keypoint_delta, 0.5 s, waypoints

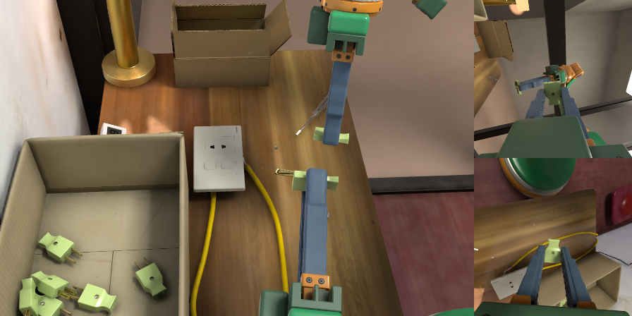R 116 483 468, -6 91 -41, -20 -41 -89, 25. L 74 414 321, 9 -19 98, 0 -98 -19, 25. Camera 642, 1 75 66, 100 -1 0

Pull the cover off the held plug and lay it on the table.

R511595492511503572519539613 L500500500500524505500476495
